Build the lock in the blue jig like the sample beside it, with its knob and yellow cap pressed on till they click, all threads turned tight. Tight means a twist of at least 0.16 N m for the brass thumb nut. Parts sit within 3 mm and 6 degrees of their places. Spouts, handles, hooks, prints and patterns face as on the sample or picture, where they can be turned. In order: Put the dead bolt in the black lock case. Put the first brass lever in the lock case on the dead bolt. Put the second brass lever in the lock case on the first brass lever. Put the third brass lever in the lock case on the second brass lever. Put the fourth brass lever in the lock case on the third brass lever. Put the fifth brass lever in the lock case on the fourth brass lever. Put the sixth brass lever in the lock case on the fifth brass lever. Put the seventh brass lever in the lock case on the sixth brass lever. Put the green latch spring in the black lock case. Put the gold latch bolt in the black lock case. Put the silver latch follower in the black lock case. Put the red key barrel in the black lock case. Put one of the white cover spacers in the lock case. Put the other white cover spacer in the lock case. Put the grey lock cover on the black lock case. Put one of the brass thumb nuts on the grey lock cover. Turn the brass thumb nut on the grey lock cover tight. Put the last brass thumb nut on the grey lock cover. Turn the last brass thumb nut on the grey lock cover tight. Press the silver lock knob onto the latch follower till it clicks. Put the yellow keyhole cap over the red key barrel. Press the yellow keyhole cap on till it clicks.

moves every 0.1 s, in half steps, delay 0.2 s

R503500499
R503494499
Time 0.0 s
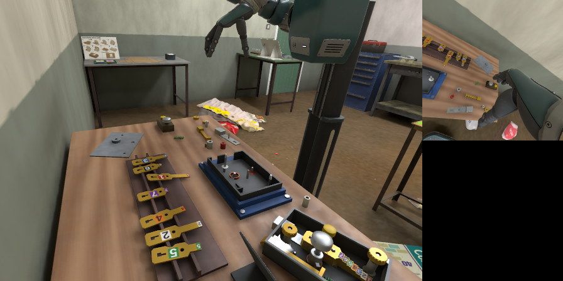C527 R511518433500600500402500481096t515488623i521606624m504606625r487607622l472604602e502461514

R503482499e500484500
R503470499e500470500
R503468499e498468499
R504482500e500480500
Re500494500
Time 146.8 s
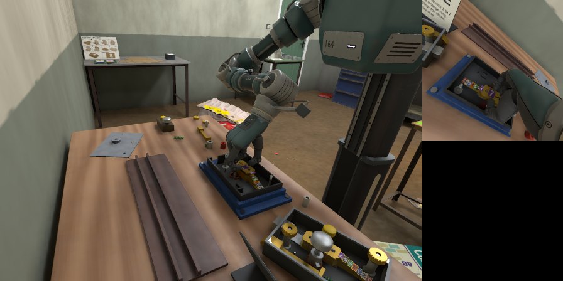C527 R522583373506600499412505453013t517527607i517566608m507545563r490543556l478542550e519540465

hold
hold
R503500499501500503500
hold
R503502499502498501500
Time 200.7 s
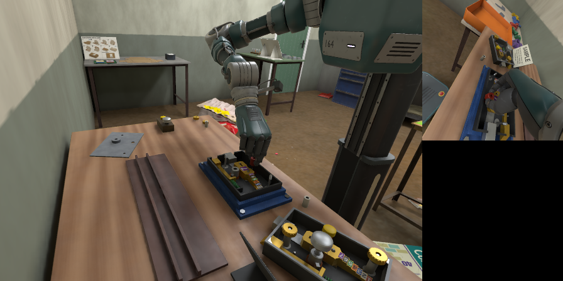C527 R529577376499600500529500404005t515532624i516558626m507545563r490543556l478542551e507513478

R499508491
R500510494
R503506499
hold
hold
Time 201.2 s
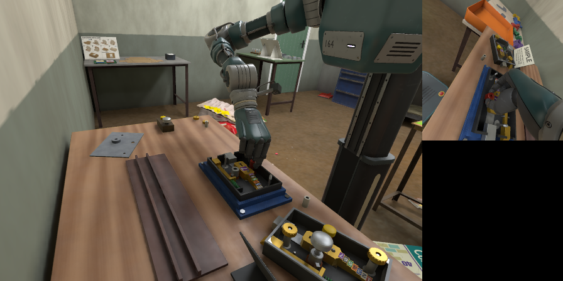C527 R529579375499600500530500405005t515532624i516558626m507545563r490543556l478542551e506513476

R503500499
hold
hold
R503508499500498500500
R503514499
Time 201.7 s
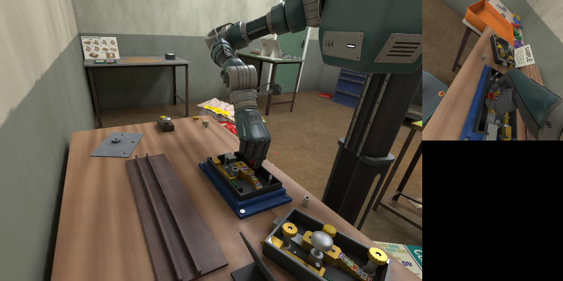C527 R529579375499600500530500405005t515532624i516558626m507545563r490543556l478542551e507514477

R503514499
R503510499
hold
hold
hold
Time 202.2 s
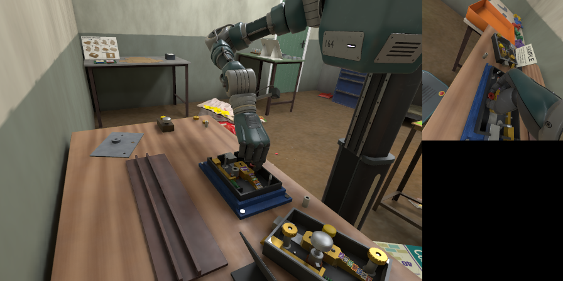C527 R529582375499600500531500405005t515532624i516558626m507545563r490543556l478542551e507515476

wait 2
Rt501505499i501494499
Rt501500500i500499500
Rt500499500i500501500
Rt500498500i500501499
Rt500498500i500502500
Rt500497500i500503500
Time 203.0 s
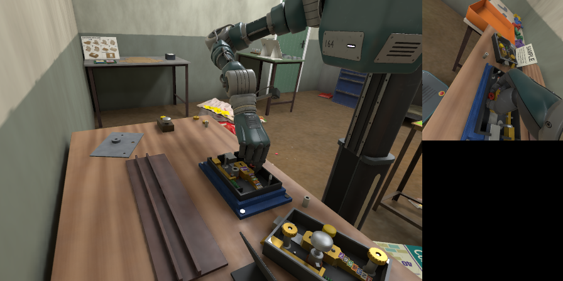C527 R529582376499600500531500405007t515530624i515560626m507545563r490543556l478542551e507515476

Rt500495500i499507500m500499504r500498504l501498502
Rt500497500l501497503
Rt500499500i499504499m500499508r500498507l501498505
R503500499500498500500t500501500r500500504
Rr500500503l500500503
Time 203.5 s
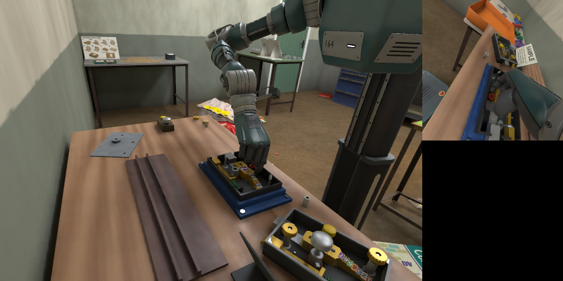C527 R529582376499600500531500405014t515526624i515566626m507544565r490541558l479540553e507515476

R501500498500500500500m499501503r500500502
Ri500499500m499500502r500500502l500500502
Rm500500502r500500502
Rm500500502r500500502l501500502
R503496499t500498500i500501500
R503480499r500499501l500500501
R500462496500498500500r500499501
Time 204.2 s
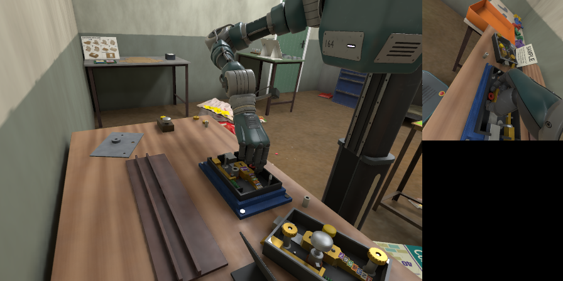C527 R529582376499600500532500405013t515527624i515567625m506543573r490541565l479539558e507515476

R483456489500492500500
R467460481500484500500
R451468472502478501500
R448478469502476501500
R458500475500482500500
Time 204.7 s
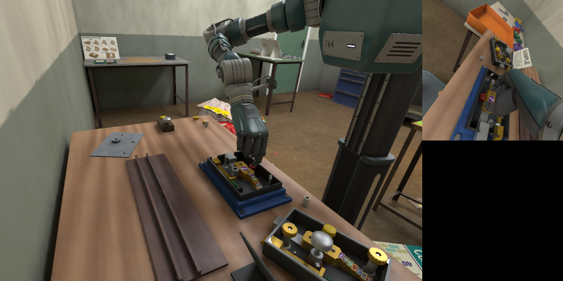C527 R525574374499600499537500407016t515525624i515569625m506543574r490540566l478539559e504509475

R475520486498490499500
R493528495500496500500
R501522498
hold
hold
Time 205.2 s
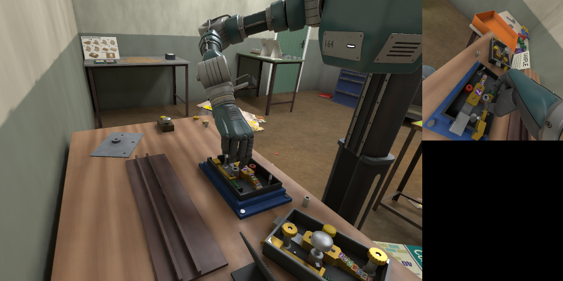C527 R516575369500600500549500413016t515525624i515569625m506543574r490540566l478539559e501508469

R503500499
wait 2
R503508499500498500500
R503516499499498502500
R503520499
R503516499e501504498
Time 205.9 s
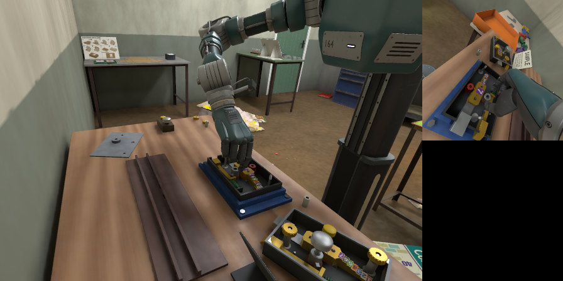C527 R516577369499600500549500413016t515525624i515569625m506543574r490540566l478539559e501509468

R503510499e499500497
Re500500500
hold
hold
hold
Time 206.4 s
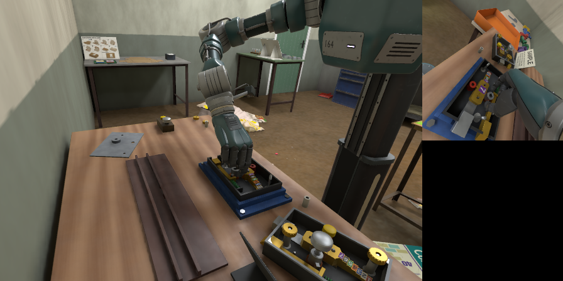C527 R516580369499600499549500413016t515525624i515569625m506543574r490540566l478539559e501510468

Rt500505500i500496500
R503500499
Rt500505500i500496500
Rt500504500i500495500
Rt500504500
Rt500504500i500495500
Rt500501500i500498500
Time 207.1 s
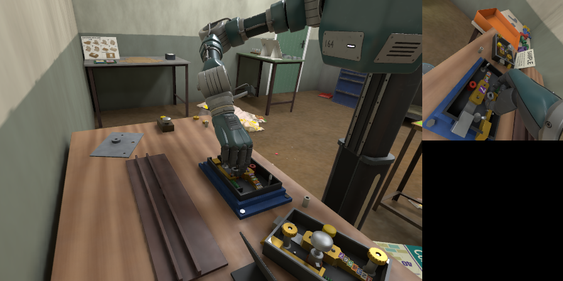C527 R516580370499600499549500413009t515530624i515564625m506543574r490540566l478539559e501510468

Rt501505498i501494498m500500499r500500499l501500499
Rt501509497i502490497m500500497r500500497l501500497
Rt501510497
Ri501490497m500500497r500500497
Rm500500497r500500497l501501497
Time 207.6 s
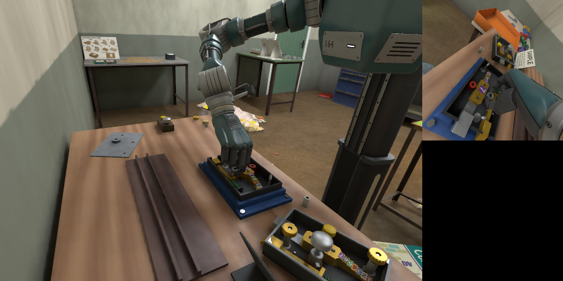C527 R516580370499600499549500413006t515532624i516562625m506544573r490540565l479539558e501510468

Rm500500497
Rt501510497m500500497r500500497
Rm500500497r500500497l500500498
hold
R503500499500496500500m500500497r500501497l500500498
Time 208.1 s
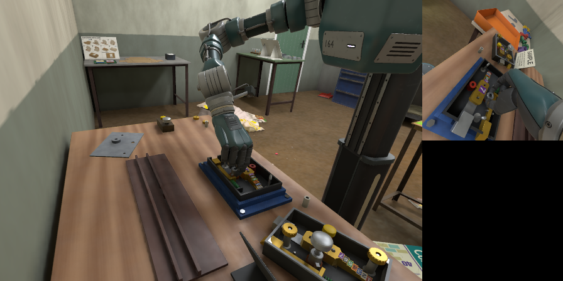C527 R517580370499600499549500413005t515532624i515561625m506544568r490540560l479540554e501510468

R503500499500490500500
R503498499500486500500
R503498499500486500500m500501498r499501499l500501499
R501500498500488500500
R501500498500492500500
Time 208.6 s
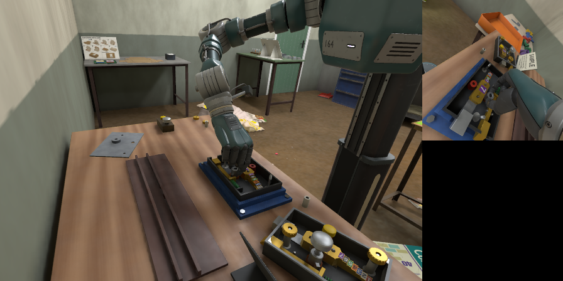C527 R517580370499600499554500416005t515532624i515561625m506544565r491541557l479540552e501510467

Rr500502499l500501499
hold
hold
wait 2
Rt500505499i501495499
Rt499500500i500499500
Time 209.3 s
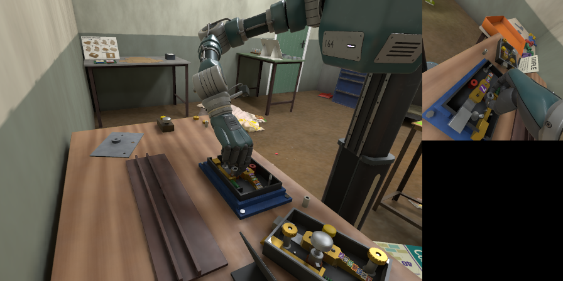C527 R516580370499600499559500419006t515532624i515561625m507545563r490543556l478542551e501511466

Rt500499500i500501500
Rt500498500i500501500
Rt501498500i500502500
Rt501497500i500503500
Rt500496500i500505500m500498503r500499504l500499503
Rm500498505
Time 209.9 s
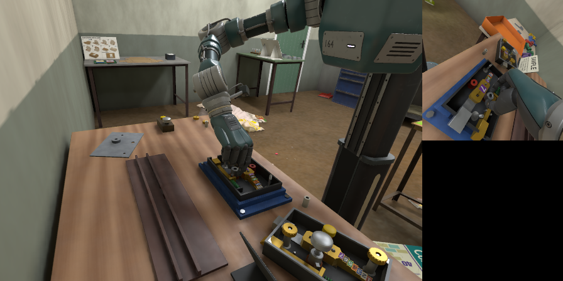C527 R516580370499600499559500419009t515530624i515563626m506545563r490543556l478542551e501511466

Rm500499508r500498507l501498506
Rl500499503
Rm500500502r500500503
Rm500500502r500500502l500500502
Rm500500502r500500502
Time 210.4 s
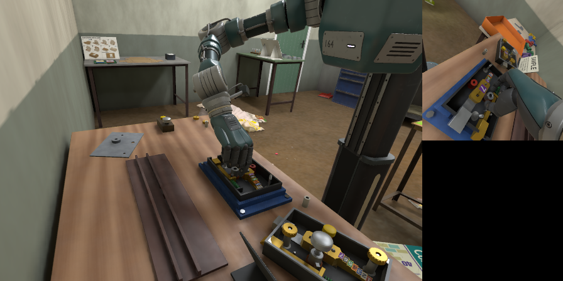C527 R516580370499600499559500419015t515526624i515568626m507543570r490541562l479540556e501511466

hold
Rm500500502r500500502l500500502
R503496499t500502500i500498499m500500502r500499501l501500502
R503482499t500504500i500495499m500500501l501500501
R505466498t500501500i500498500l501500501
R516460491500506500500t500502500i500497500e492476499
R532464482500514500500t499499500i499501500
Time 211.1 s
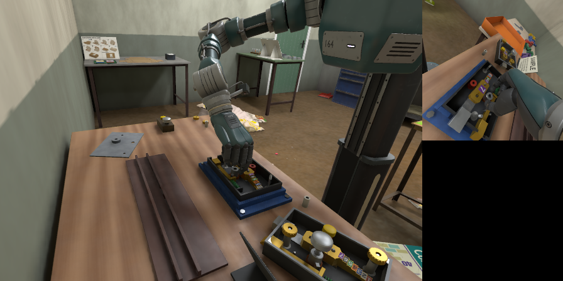C527 R516578370499600499559500419011t515528624i516566625m507543574r490540566l479539559e501510466

R555470470500526500500
R573476462502534501500t500499500
R578482459502536501500
R572486463500534500500
R554492471498528499500
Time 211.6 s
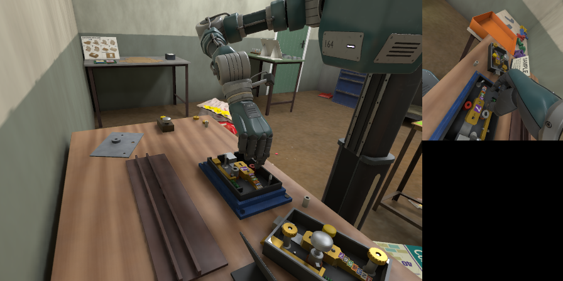C527 R528570364498600500543500410012t515527624i515566625m507543574r490540566l479539560e499506464

R538496480500520500500
R530500484500516500500
R533504481500516500500
R551510473500522500500
R567514466500530500500
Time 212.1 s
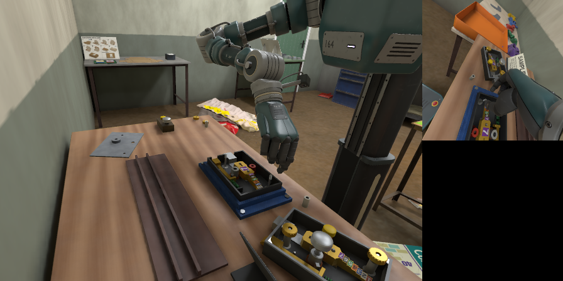C527 R539569358499600499524500403012t515527624i515566625m507543574r490540566l479539560e500514457

R575516462500534500500
R567520464500532500500
R549530474500524500500
R527538485500514500500
R510534495
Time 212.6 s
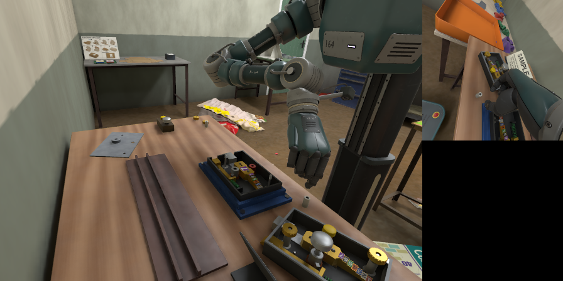C527 R554573349499600499499499400012t515527624i515566625m507543574r490540566l479539560e507531444

R503524499
hold
R503504499
hold
hold
